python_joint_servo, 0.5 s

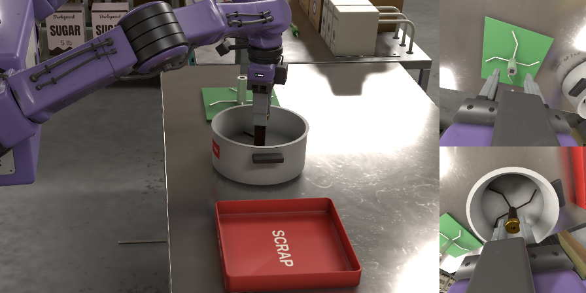R joints 117 2 57 62 101 94 -136, 573 1 1006, 0 0 -100, -40 -92 0, 30. L joints 124 38 46 74 -30 -94 51, 597 299 1001, 0 0 -100, 0 -100 0, 54. Torso joints 730. Base. Camera 258 -1228 1616, 16 86 -48, 98 -17 2
right.servo_j([2.049, 0.030, 0.999, 1.091, 1.769, 1.637, -2.377])
right.gripper.move(0.030)
left.servo_j([2.158, 0.658, 0.804, 1.299, -0.531, -1.634, 0.893])
left.gripper.move(0.054)
torso.move(0.730)
base.move(0.000, 0.000, 0.000)

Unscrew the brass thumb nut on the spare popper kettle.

right.servo_j([2.056, 0.024, 0.987, 1.088, 1.789, 1.630, -1.845])
right.gripper.move(0.041)
left.servo_j([2.157, 0.657, 0.805, 1.298, -0.531, -1.634, 0.893])
